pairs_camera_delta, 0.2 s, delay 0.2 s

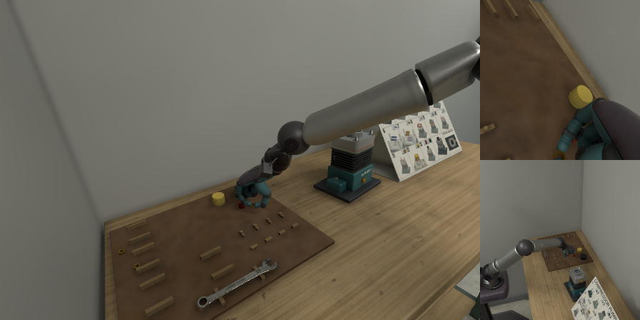R 36 131 650, 9 91 40, -87 -12 49, 2, tips 18 34 107, 19 57 108, 7 45 62, -10 43 56, -22 42 51. Base. Camera 417, -9 -91 -40

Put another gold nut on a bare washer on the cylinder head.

position x=+89 y=-62 z=+3 rotation rx=+0.0 ry=+0.4 rz=+0.2 grip=-2 thumb thumb_x=+1 thumb_y=+6 thumb_z=-3 index index_x=+1 index_y=-6 index_z=-3 middle middle_x=+0 middle_y=+0 middle_z=+0 ring ring_x=+0 ring_y=+0 ring_z=+0 little little_x=+1 little_y=-1 little_z=+1 | base forward=+0 left=+0 turn_left=+0.0
